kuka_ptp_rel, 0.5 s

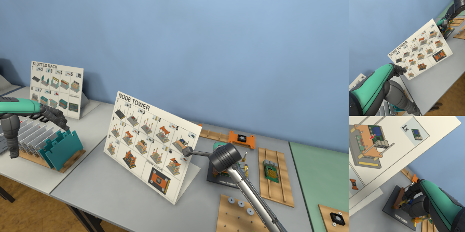R joints 19 13 -32 104 -12 -82 42, 512 -117 93, 9 -10 -99, 98 -19 10, 3, tips 15 38 124, 23 56 125, 6 56 125, -10 42 59, -22 41 54. L joints 54 109 -50 122 110 -51 -14, 383 372 313, 0 0 -100, -88 48 0, 96, tips 15 12 123, 21 -106 124, 4 -106 125, -13 -107 122, -28 -104 102. Torso joints 338. Base. Head 5 34. Camera 107 8 610, 80 7 -59, 9 -100 0

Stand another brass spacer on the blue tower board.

R: PTP_REL {A1 -1.23, A2 -0.08, A3 -0.51, A4 -2.71, A5 -1.13, A6 3.46, A7 1.47}
R: GRIP(0.0)
R: SET_middle({middle_x 0.2, middle_y -1.2, middle_z -0.3})
